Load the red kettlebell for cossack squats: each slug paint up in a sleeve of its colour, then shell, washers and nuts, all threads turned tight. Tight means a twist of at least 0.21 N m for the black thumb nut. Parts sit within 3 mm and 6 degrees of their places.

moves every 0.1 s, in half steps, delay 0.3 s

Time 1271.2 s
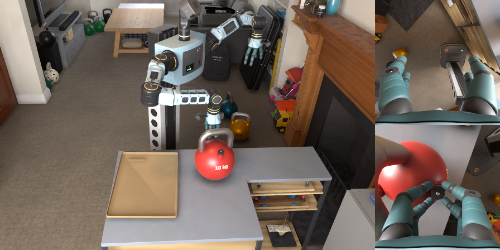C534 R538739583500600500470500595014t518484631i519515631m481515631r481486631e463675573 L605683697500600500440500420112t519566631i519434631m481434631r481566631e593643771

R498500500500360500500
R498500500500360500500e502496500
R498498500500358500500
R498498500500358498500
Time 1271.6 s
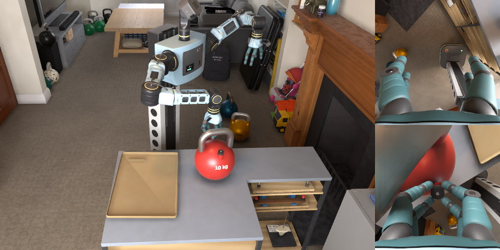C534 R538739583500600500407500537014t518484631i519515631m481515631r481485631e463675573 L605683697500600500440500420112t519566631i519434631m481434631r481566631e593643771

R498498500500358500500
R498500500500358500500
R498500502500358500500e504494499
R498500502500358500500
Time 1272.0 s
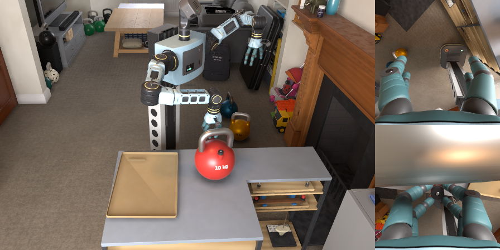C534 R538739583500600500408500461014t518484631i519515631m481515631r481485631e463674573 L605683697500600500440500420112t519566631i519434631m481434631r481566631e593643771

R498498502500360500500
R498498500500360500500
R498498500500358500500
R498498500500358500500
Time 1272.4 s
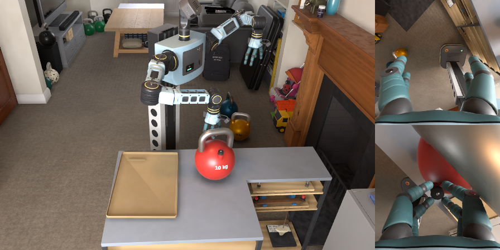C534 R538739583500600500463499407014t518484631i519515631m481515631r481485631e463674573 L605683697500600500440500420112t519566631i519434631m481434631r481566631e593643771

R498500500500358500500
R498500500500358500500e504492499
R498500500500358500500
R498498502500358500500
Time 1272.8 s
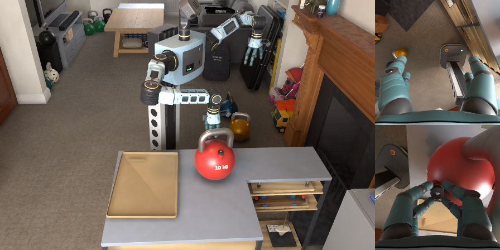C534 R538738583500600499539499408014t518484631i519515631m481515631r481485631e463674573 L605683697500600500440500420112t519566631i519434631m481434631r481566631e593643771

R498498502500366502500
R498498502500402500500
R500498500500444500500
hold
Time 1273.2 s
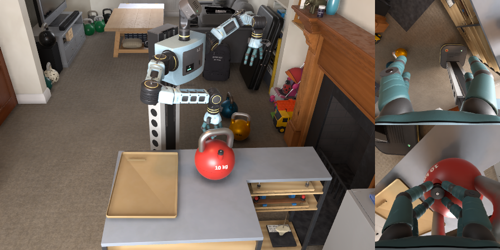C534 R538739583500600500588500453014t518484631i519515631m481515631r481485631e463673572 L605683697500600500440500420112t519566631i519434631m481434631r481566631e593643771

hold
hold
hold
R498502502t500505500i500495500m500495500r500505500
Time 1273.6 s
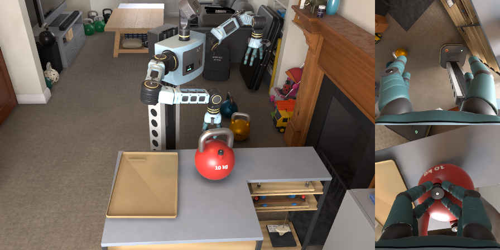C534 R538738583500600500599500485014t518484631i519515631m481515631r481485631e463673572 L605683697500600500440500420112t519566631i519434631m481434631r481566631e593643771

R498504502500504500500
R498504500500516500500t500505500m500495500r500505500
R498502500500536500500t500505500i500495500m500495500r500505500
R498500500500572500500t500505500i500495500m500495500r500505500
R498500500500604500500t500506500i500495500m500495500r500505500
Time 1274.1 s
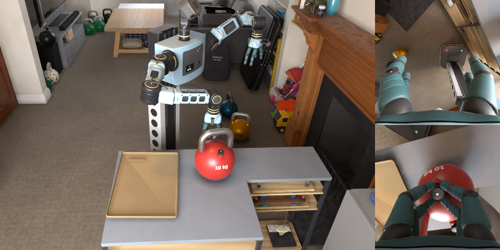C534 R538739583500600500599500483006t518489631i519511631m481511631r481490631e463673572 L605683697500600500440500420112t519566631i519434631m481434631r481566631e593643771

R498500500500628500500t500503500i500495500m500495500
R498500500500636500500t500504497i500495497m500494497r500506497e502498500
R498500500500640500500t500508495i500489494m500488493r500511494
R498500500500642500500t500511494i500485492m500484491r500516491
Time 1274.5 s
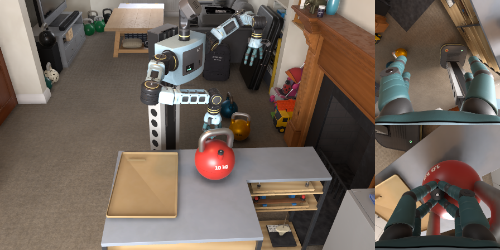C534 R538739583500600500580500440000t518493632i519508632m481508632r481493632e463674572 L605683697500600500440500420112t519566631i519434631m481434631r481566631e593643771

R498498500500642498500r500515492
R498498500500642498500
R498498500500642498500i500487493
R498498500500642500500
